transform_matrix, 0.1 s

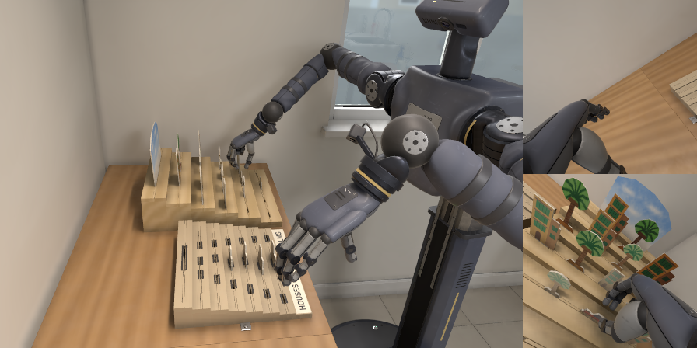R 439 -476 926, 0 0 -100, 99 -16 0, 20, tips 15 30 125, 23 64 125, 6 64 125, -10 40 66, -21 39 60. L 556 352 1163, 0 0 -100, -100 0 0, 96, tips 15 12 123, 21 -106 124, 4 -106 125, -13 -107 122, -28 -104 102. Base. Camera 807 781 1549, -30 -84 -45, -95 31 6
right matrix: 0.158 0.987 -0.003 0.439 0.987 -0.158 0.000 -0.476 0.000 -0.003 -1.000 0.926; gripper: 0.020; thumb: 0.015 0.030 0.125; index: 0.023 0.064 0.125; middle: 0.006 0.064 0.125; ring: -0.010 0.040 0.066; little: -0.021 0.039 0.060
left matrix: 0.000 -1.000 -0.001 0.556 -1.000 0.000 0.000 0.352 0.000 0.001 -1.000 1.163; gripper: 0.096; thumb: 0.015 0.012 0.123; index: 0.021 -0.106 0.124; middle: 0.004 -0.106 0.125; ring: -0.013 -0.107 0.122; little: -0.028 -0.104 0.102
base: 0.000 0.000 0.000

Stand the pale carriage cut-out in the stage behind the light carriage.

right matrix: 0.159 0.987 -0.003 0.439 0.987 -0.159 -0.001 -0.476 -0.001 -0.003 -1.000 0.920; index: 0.024 0.065 0.125; middle: 0.006 0.065 0.125
left matrix: 0.000 -1.000 -0.001 0.557 -1.000 0.000 0.000 0.352 0.000 0.001 -1.000 1.163
